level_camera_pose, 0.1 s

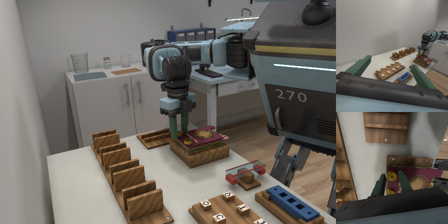R 16 374 820, 0 100 0, 75 0 66, 34. L 395 166 358, -96 13 25, 27 17 95, 110. Base. Camera 451, -2 35 94, 100 6 0
R504594455500600500575500566034 L599541339404513525527517595110 B500500500

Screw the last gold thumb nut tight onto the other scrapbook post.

R504594455500600500534500594042 L599541340
